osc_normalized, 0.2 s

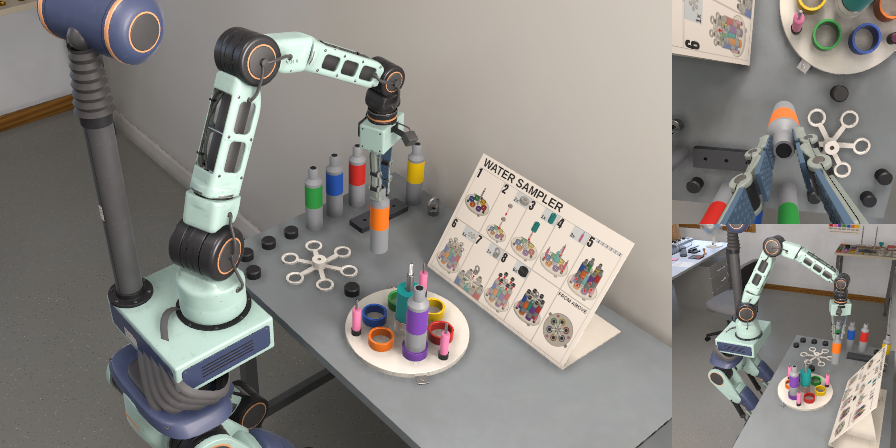R 503 36 218, 1 0 -100, -94 -33 -1, 24. Base. Camera -561 -1100 1264, 51 62 -59, 77 -64 0

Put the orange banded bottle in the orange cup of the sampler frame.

[-0.175, -0.207, 0.101, 0.001, -0.003, 0.007, 1.00, 0.000, 0.000, 0.000]
